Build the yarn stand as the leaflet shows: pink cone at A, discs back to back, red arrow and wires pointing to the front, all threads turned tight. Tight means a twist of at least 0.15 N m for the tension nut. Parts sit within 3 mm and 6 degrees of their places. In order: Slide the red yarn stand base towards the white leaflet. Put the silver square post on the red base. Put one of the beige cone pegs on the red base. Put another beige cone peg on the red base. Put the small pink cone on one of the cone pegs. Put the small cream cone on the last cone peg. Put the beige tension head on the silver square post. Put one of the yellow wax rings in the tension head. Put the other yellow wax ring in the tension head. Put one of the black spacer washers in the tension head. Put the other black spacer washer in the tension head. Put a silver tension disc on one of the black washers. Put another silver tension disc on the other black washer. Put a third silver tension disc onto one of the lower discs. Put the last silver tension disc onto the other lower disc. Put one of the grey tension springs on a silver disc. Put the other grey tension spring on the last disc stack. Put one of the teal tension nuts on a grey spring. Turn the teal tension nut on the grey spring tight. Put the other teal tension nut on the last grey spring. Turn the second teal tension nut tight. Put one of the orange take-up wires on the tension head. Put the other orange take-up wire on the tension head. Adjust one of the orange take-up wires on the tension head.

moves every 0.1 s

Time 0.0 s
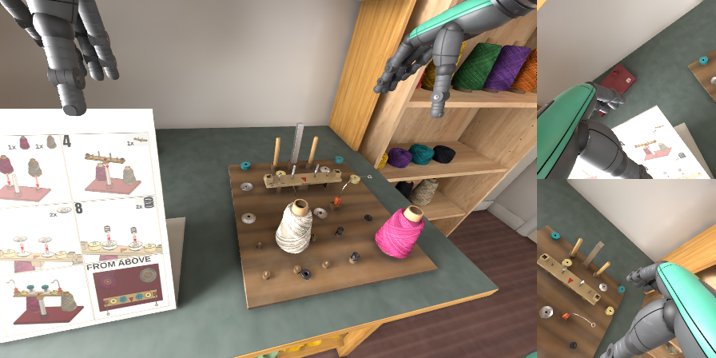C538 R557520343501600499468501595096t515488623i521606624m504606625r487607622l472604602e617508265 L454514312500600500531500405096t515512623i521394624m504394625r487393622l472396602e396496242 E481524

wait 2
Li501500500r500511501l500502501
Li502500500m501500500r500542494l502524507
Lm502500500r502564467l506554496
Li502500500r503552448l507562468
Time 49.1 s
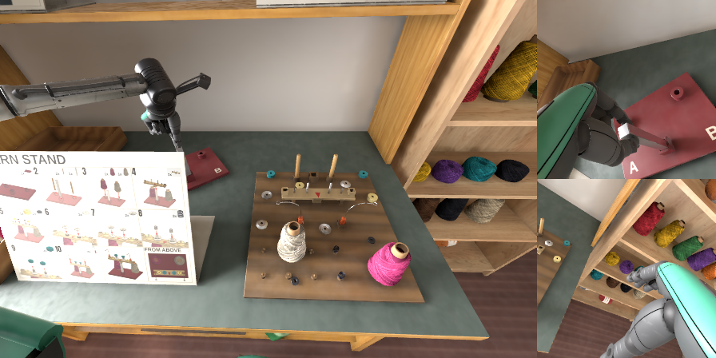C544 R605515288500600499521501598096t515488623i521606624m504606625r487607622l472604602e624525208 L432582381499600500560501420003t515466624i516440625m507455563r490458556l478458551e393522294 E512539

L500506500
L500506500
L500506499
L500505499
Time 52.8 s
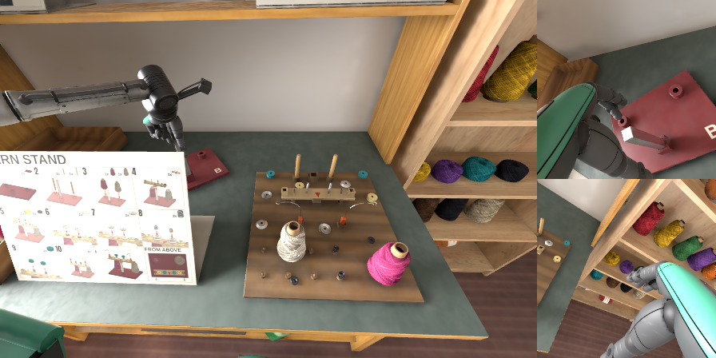C544 R608519284500600500522500598096t515488623i521606624m504606625r487607622l472604602e626528204 L435588379499600500560501420084t515507624i521399625m504416624r490460566l478461559e396527293 E512539

Li503495499m502477501
hold
hold
hold
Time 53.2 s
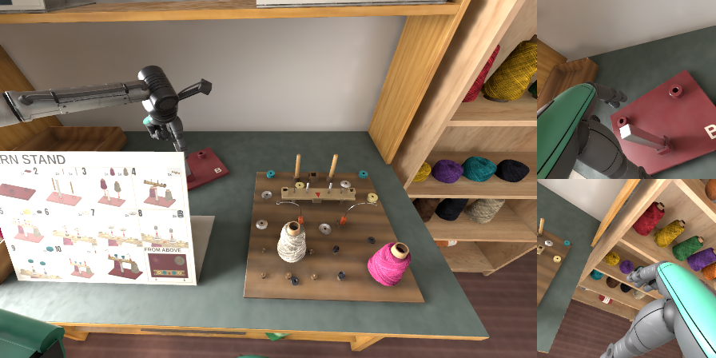C544 R605515288500600499521501598096t515488623i521606624m504606625r487607622l472604602e624525208 L432585381499600500560501420096t515512623i524394624m506394625r490460566l478461559e393523295 E512539

L503495500t500490502i500508502m500505500
L508491500t500484502i500514502m500511500
L520488500500502500500t500484501i500514501m500512500e509491508
L533488499500504500500t500489500i500510500m500512500
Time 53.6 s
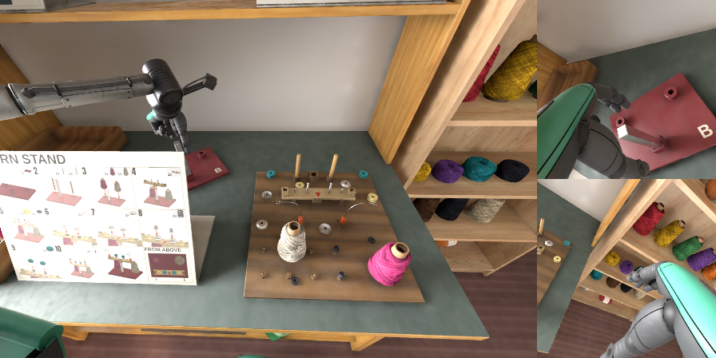C544 R605515288500600499521501598096t515488623i521606624m504606625r487607622l472604602e624524207 L437581381499600500559501419075t515496625i524409626m506405625r490460566l478461559e395522296 E512539

L546490499500508500500t500491499i500508499m500512500
L554494499500512500500t500488500i500509500m500512500
L557498499500516500500t500486500i500510500m500512500e523495516
L558500499500519500500t500488500i500512500m500512500e522495514
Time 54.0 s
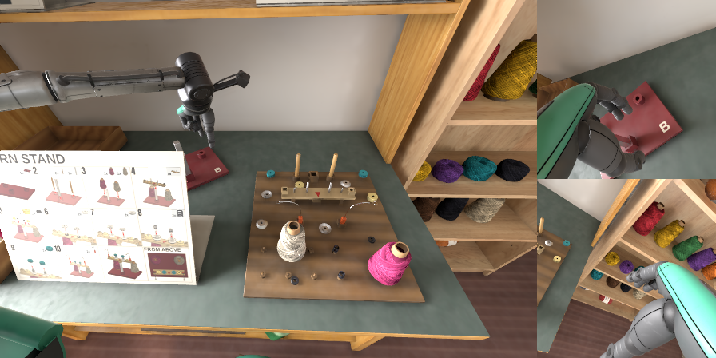C544 R605515288500600499521501598096t515488623i521606624m504606625r487607622l472604602e624524207 L458579380499600500544501410048t515483625i524419626m506419626r490460566l478461559e403519302 E512539

L558500498500521500500t500491500i500511500m500512500e524495514
L558502498500523499500t500496500i500508500
L557502499500524499500t500496499i500503499m500503499
L556504499500524499500t500501500i500503500m500502500
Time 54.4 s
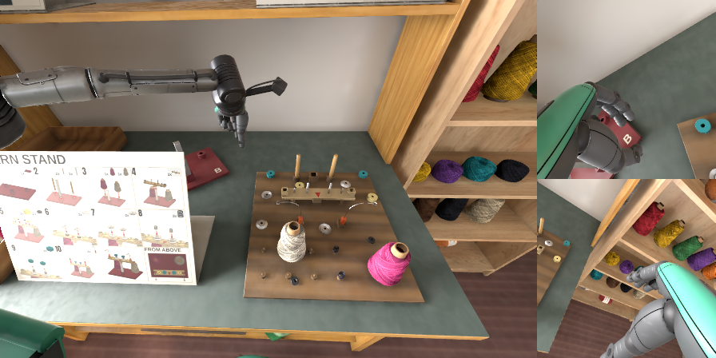C544 R608519284500600499522501598096t515488623i521606624m504606625r487607622l472604602e626528204 L485584377499600500513500401032t515476624i524429625m506429625r490460566l478461559e415522305 E512539

L557505499500522499500t500501500i500502500m500501500e529502513
L557506499500521499500t501494499i500505499m500504499r500500499l501500499e531501512
L557507499500519499500t500499500i500502500m500502500r500500501l501500500
L555509499500516500500t500497500i500502500r499500500
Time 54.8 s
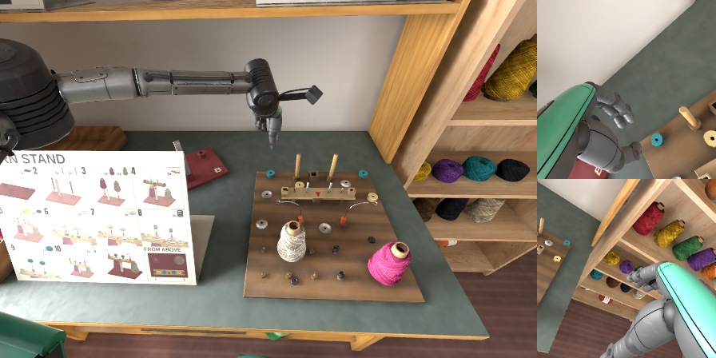C544 R605515288500600499521501598096t515488623i521606624m504606625r487607622l472604602e624524207 L504583379499600500486499401027t515474624i524432625m506432625r490460566l479461559e424520312 E512539

L551512499501511499500t500492498i499505499m500504499r500500499l500500499
L544514499501506499500t500499500i500501500m500501500r499500500l500500501
L529513500t501493499i500504499m500504499r500500499l500500499
L516511500500501500500t500504502i501497501m500499501r500500501l500500501
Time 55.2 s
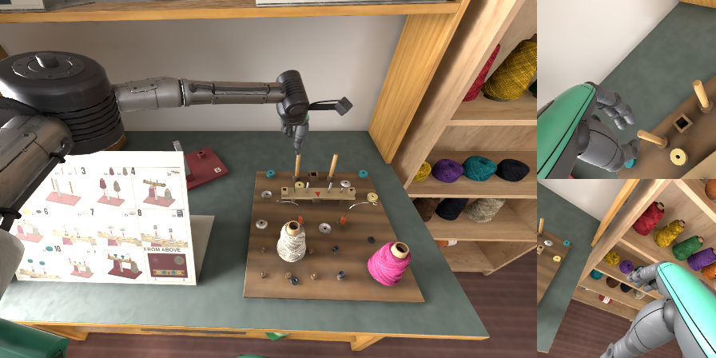C544 R605515288500600499521501598096t515488623i521606624m504606625r487607622l472604602e624524207 L519588378500600500478500402019t515469623i523436625m506434624r490460565l479461559e438524315 E512539

L505507500e506500500
Lm500498501
Lt500502500i500499500
hold
hold
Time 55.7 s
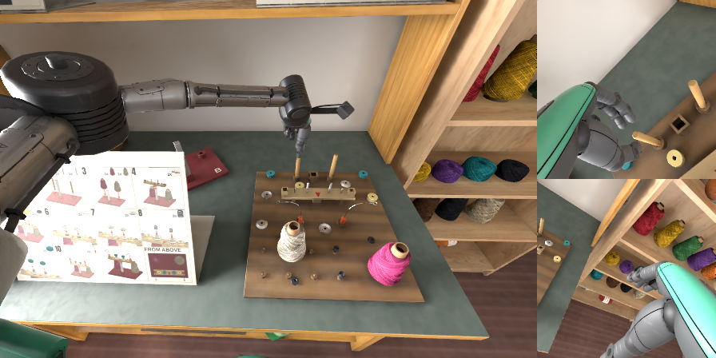C544 R608518284500600499522501598096t515488623i521606624m504606625r487607622l472604602e626528203 L524593375500600500477500403025t515473625i524433625m506433625r490460566l479461559e443528313 E512539

L500504501
L500509501500499500500
L499514500
L499516500
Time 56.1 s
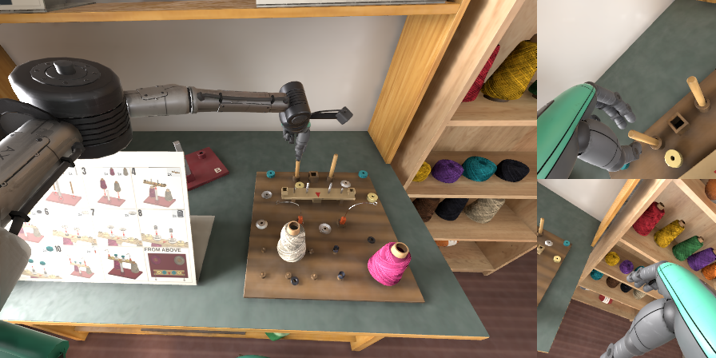C544 R605515288500600499521501598096t515488623i521606624m504606625r487607622l472604602e624524208 L520592379500600500478500402025t515473624i524433625m506433625r490460566l479461559e440526315 E512539

L499515500
L500512500
L500506500
hold
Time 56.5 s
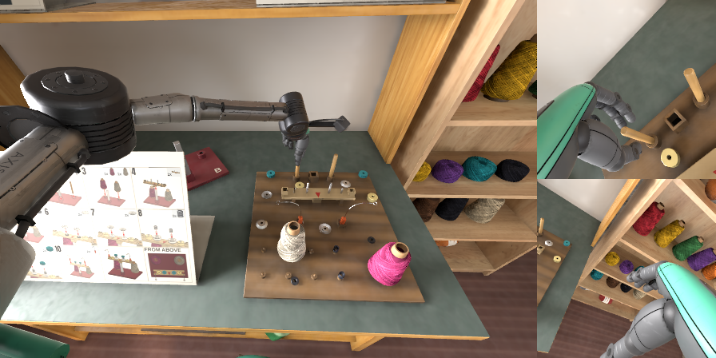C544 R605515288500600499521501598096t515488623i521606624m504606625r487607622l472604602e624524207 L520597379500600500478500402025t515473624i524433625m506433625r490460566l479461559e441528316 E512539

L500500500
Lt500497500i500503500m500503500
Lt500494500i500505500m500505500
Lm500505500
Lt500495500i500505500m500505500
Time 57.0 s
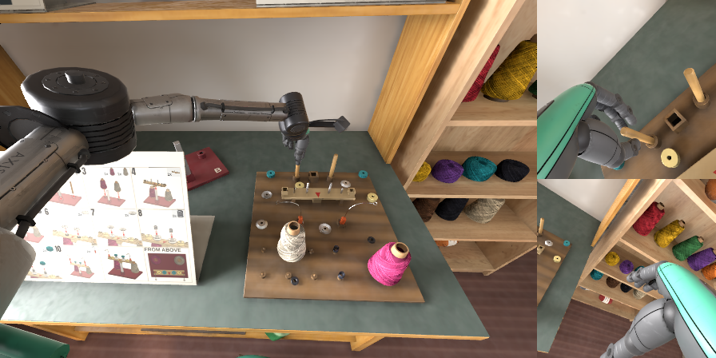C544 R605515288500600499521501598096t515488623i521606624m504606625r487607622l472604602e624524207 L520597379500600500478500402016t515468624i524437625m506438626r490460566l479461559e441528316 E512539

Lt500496500i500505500m500505500
Lt500496500i500505500m500505500
Lt500496500i500505500m500506500
Lt500495500i500505500m500506500
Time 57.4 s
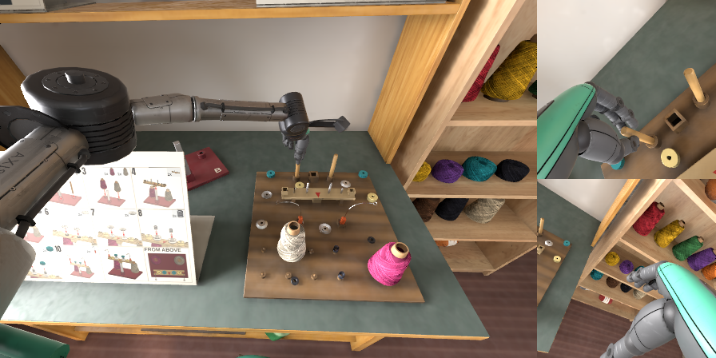C544 R605515288500600499521501598096t515488623i521606624m504606625r487607622l472604602e624524208 L520597379500600500478500402007t515465625i524443625m506443626r490460566l479461559e441528316 E512539

Lt499500500i500505500m500501500
Li500506500m500500499
Lt500493498i499502499m500504498
Lt501487496i498502498m500507497r500500497l500500498
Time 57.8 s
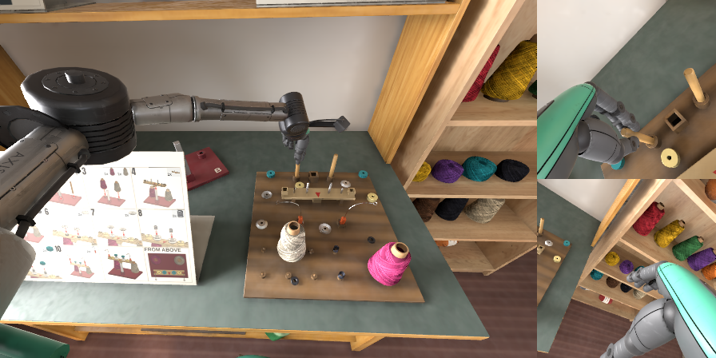C544 R608518284500600499522501598096t515488623i521606624m504606625r487607622l472604602e626528203 L523601376500600500477500403005t515465625i524447626m506443626r490460566l479461559e444532313 E512539

Lt502486496l501500497
Li499504498m499507497r500500497
Lt500489496r500500497l501499497
Lt500490497r500500497
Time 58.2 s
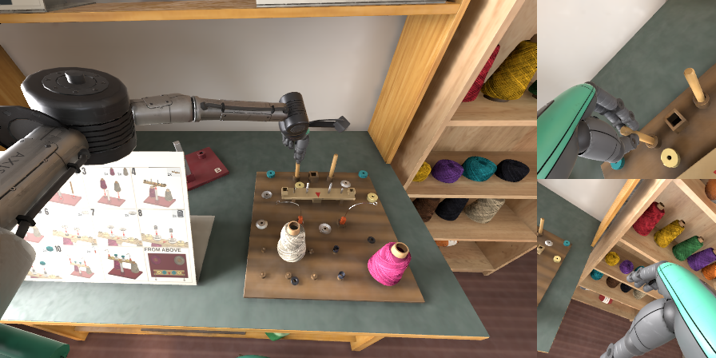C544 R605515288500600499521501598096t515488623i521606624m504606625r487607622l472604602e624524208 L520597379500600500478500402002t516462624i524446625m506444626r490460562l479460556e441528316 E512539

Lt499490497l500500498
Lm500507497r500500497l500500498
L500496500
L500491500
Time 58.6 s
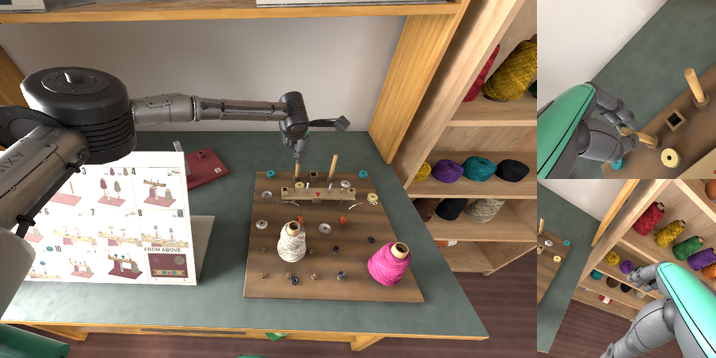C544 R605515288500600499521501598096t515488623i521606624m504606625r487607622l472604602e624524208 L520597379500600500478500402002t516463625i524446625m506444626r490460559l479460553e441528316 E512539

L499485500r500499498l500499498
L497481500
L489478500
L476479502r499499499l500499499e477486496
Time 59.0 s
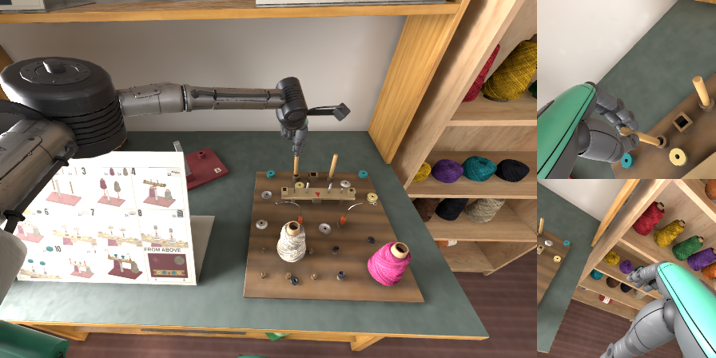C544 R605515288500600499521501598096t515488623i521606624m504606625r487607622l472604602e624524208 L517589379500600500478500402002t516463625i524446625m506444626r490459557l478459552e438525315 E512539

L462480503500498500500e468485494
L451481505500495500500
L444484504500493500500r500499499
L442485505500491500500t499488496m500508497
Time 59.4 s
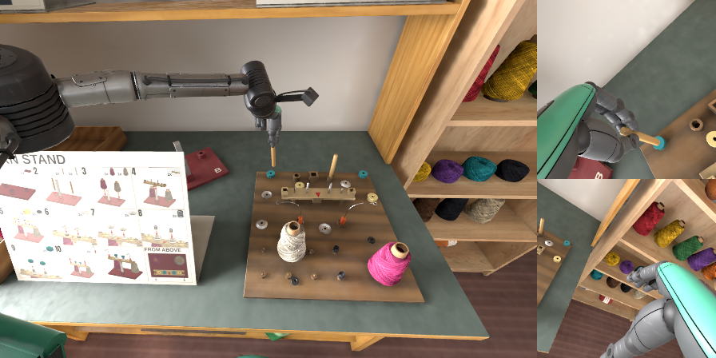C544 R605515288500600499521501598096t515488623i521606624m504606625r487607622l472604602e624524208 L498582381500600501485501401002t516463625i524446625m506444626r490458556l478458551e424521312 E512539

L442487505500489500500t499487495i499505498m500509496r500499499e462495485
L442489505499487500500t499485495i498506498e467495485
L441490505499485500500t499488495i499505498m500508496e468495483
L441491505499485500500t499486495m500509496e472497484
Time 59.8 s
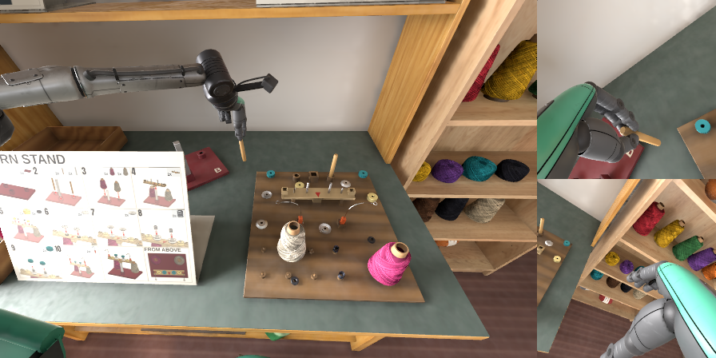C544 R608518284500600499522501598096t515488623i521606624m504606625r487607622l472604602e626528203 L478581380500600501503501400002t516462624i524446625m506444626r490457556l478458551e412523304 E512539

L441491505500484501500t498490497i499504499m500507497
L441493505500484501500t499488496m499508496
L441494505500484500500t499489496
L441495505500484500500
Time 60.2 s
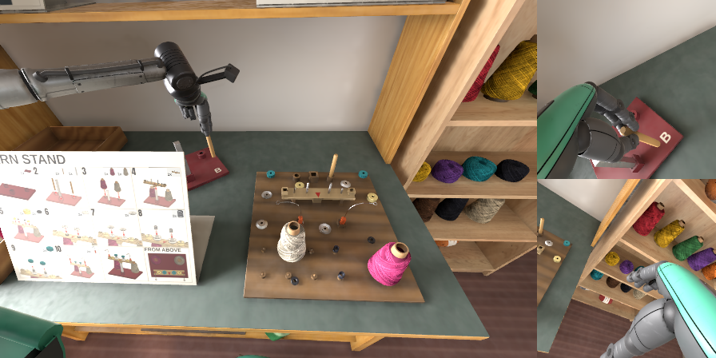C544 R608518284500600499522501598096t515488623i521606624m504606625r487607622l472604602e626528203 L454579383500600501524501403002t516463624i524446625m506444626r490457556l478458551e402523297 E512539

L441497505500484501500t499490497m500507497e482501485
L441499505500485501500t499489496e484501486
L441501505500486500500t498490497e485502486
L441505505500488500500
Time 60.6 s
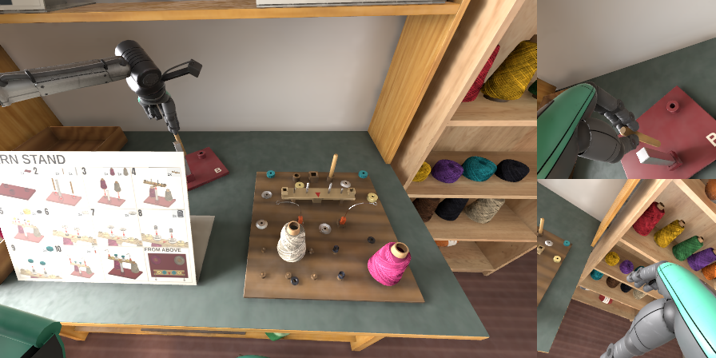C544 R608519284500600499522501598096t515488623i521606624m504606625r487607622l472604602e626528204 L431579385500600501544501410002t515463624i524446625m506444626r490457556l478458551e395524291 E512539

L442509505500489501500
L445515504500491501500t499488496m500508496
L454521504500494500500
L465526503500497500500
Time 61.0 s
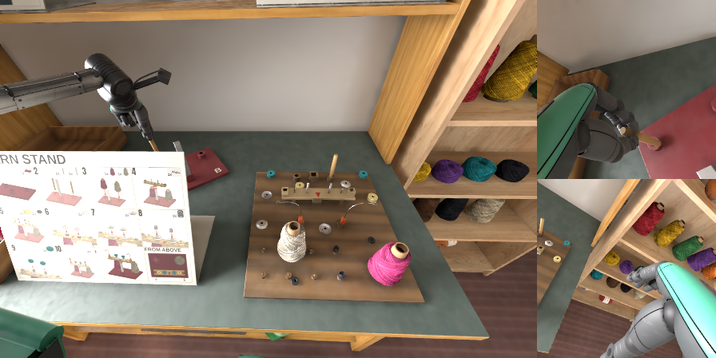C544 R608518284500600499522501598096t515488623i521606624m504606625r487607622l472604602e626528204 L411585387500600500553500415002t515463625i524447625m507444626r490457556l478458551e391528287 E512539

L478526502
L489522501t500487496m499509496
L497515500t499489497i499503499m499508497
hold
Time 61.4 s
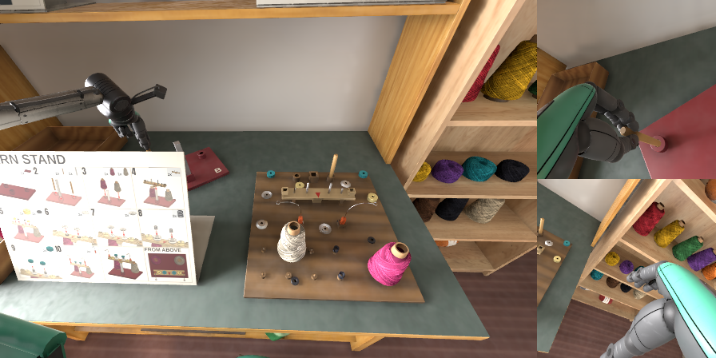C544 R605515288500600499521501598096t515488623i521606624m504606625r487607622l472604602e624524208 L403590390500600500554500416002t515463625i524446625m507444627r490457556l478458551e387527289 E512539

Lm499508496
L500499500
hold
L500500500500500501500
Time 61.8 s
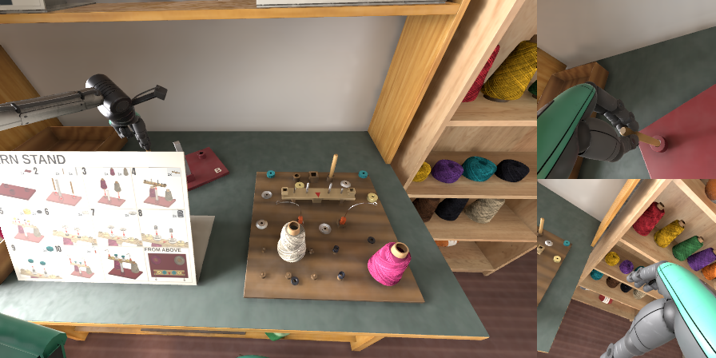C544 R608518284500600499522501598096t515488623i521606624m504606625r487607622l472604602e626528204 L406593388499600500553501415002t515463625i523446625m506444626r490457556l478458551e390531287 E512539

L500500500500500503500e502495502
L501500500501500506500e503497504
L501501500
L500505499
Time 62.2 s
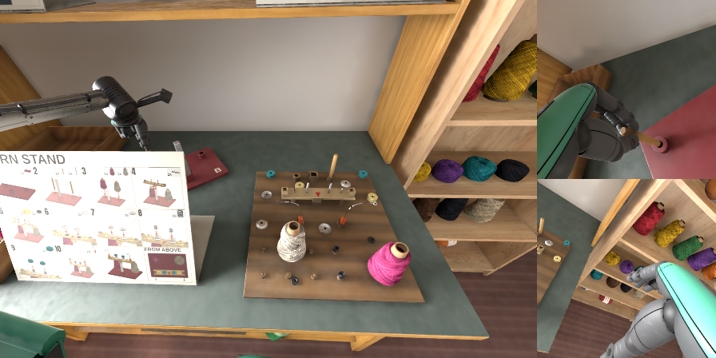C544 R608519284500600499522501598096t515488623i521606624m504606625r487607622l472604602e626528203 L406594388494600501553504415002t515463625i523446625m506444626r490457556l478458551e391530288 E512539

L499505500
L499504500
L500503500
L500503500
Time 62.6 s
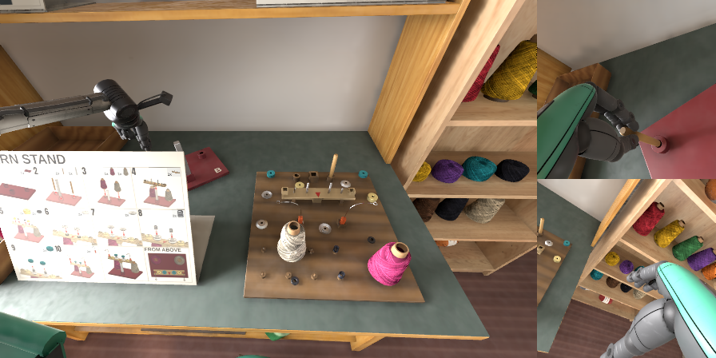C544 R608518284500600499522501598096t515488623i521606624m504606625r487607622l472604602e626528203 L406595388494600502553505415002t515463625i523446625m506444626r490457556l478458551e391530288 E512539

L500505500
L499507500t500487495i499504498m500509496
L499500501500500500500t500486495
L499500500t500485494i499504498
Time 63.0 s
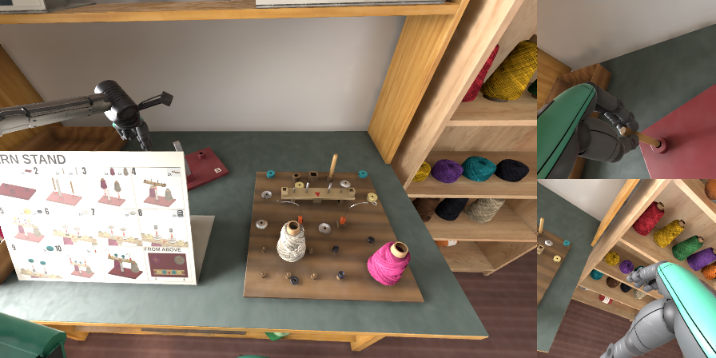C544 R608519284500600500522501598096t515488623i521606624m504606625r487607622l472604602e626528204 L406595388494600502553505415002t515463625i524446625m507444626r490457556l478458551e391531288 E512539

hold
Lm499510495
hold
hold
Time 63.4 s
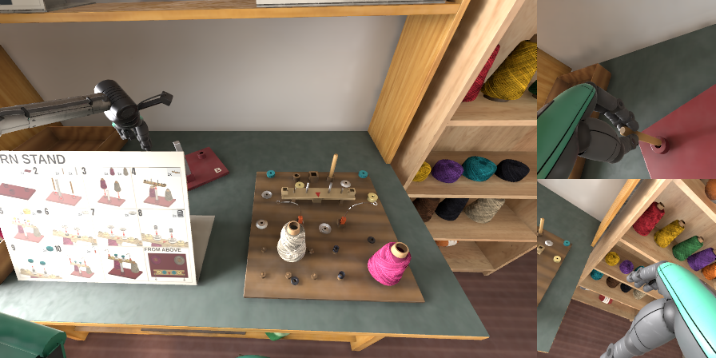C544 R608518284500600499522501598096t515488623i521606624m504606625r487607622l472604602e626528203 L406595388494600502553505415002t515462624i524446625m507444626r490457556l478458551e391531288 E512539

Lt499486496
L499499500499500500500t499490497i500502499m499508496
L499497499
L500497499499499501500
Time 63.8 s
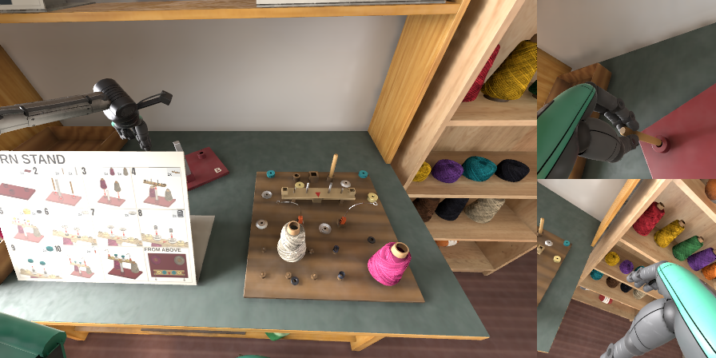C544 R605515288500600499521501598096t515488623i521606624m504606625r487607622l472604602e624524207 L402591390494600501554504416002t515463625i524446625m506444626r490457556l478458551e388527290 E512539

L501497499499500502500
L501499499499500502500
L501501500
L501503500
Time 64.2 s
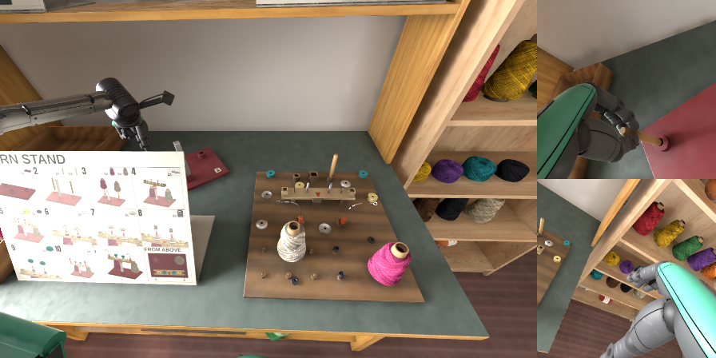C544 R608518284500600499522501598096t515488623i521606624m504606625r487607622l472604602e626528203 L406595387492600500553504416002t515463625i524446625m506444626r490457556l478458551e391530288 E512539

L500503500
L500503500
L500503500
L500504500
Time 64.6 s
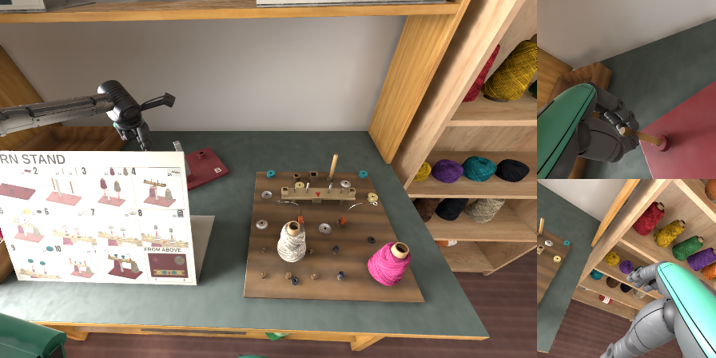C544 R605515288500600499521501598096t515488623i521606624m504606625r487607622l472604602e624524207 L403593389492600500554504416002t515463625i524446625m506444626r490457556l478458551e389527290 E512539

L500505500
L500505500
L500505500
L500506499
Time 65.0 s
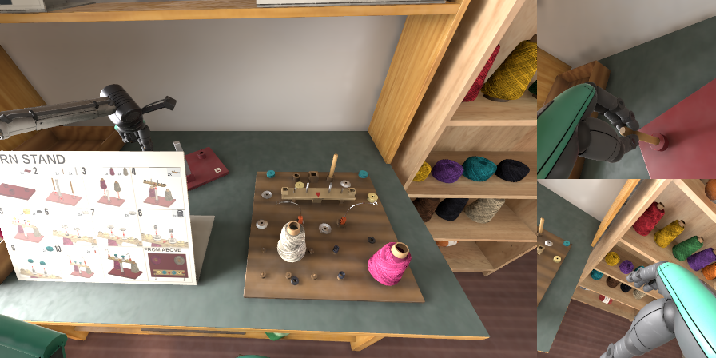C544 R605515288500600499521501598096t515488623i521606624m504606625r487607622l472604602e624524207 L403595389492600500554504416002t515463625i524446625m506444626r490457556l478458551e389528291 E512539

L500506499
L500506500
L500504500
Lt500489496m499509496
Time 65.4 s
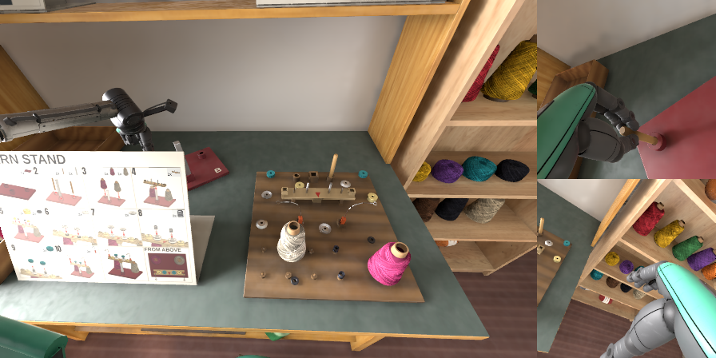C544 R608518284500600500522501598096t515488623i521606624m504606625r487607622l472604602e626528203 L407600387492600500553505415002t515463625i524446625m506444626r490457556l478458551e392532289 E512539

Lt500487496i499503500
Lt500486495i499504499m500510495
Lt500486495
L500500500
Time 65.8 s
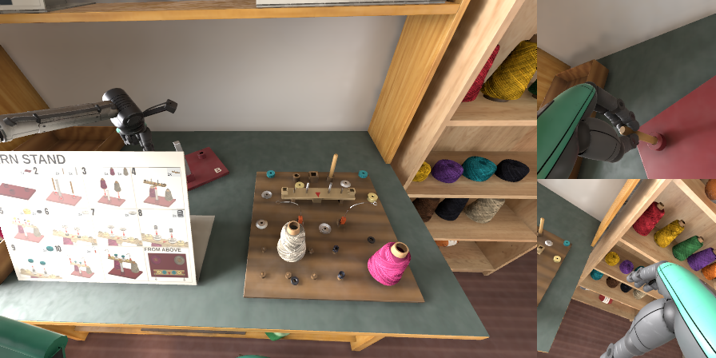C544 R608518284500600499522501598096t515488623i521606624m504606625r487607622l472604602e626528203 L406600387492600500553505415001t516462624i524446625m507444626r490457556l478458551e392532289 E512539

Lm499510495
hold
hold
hold
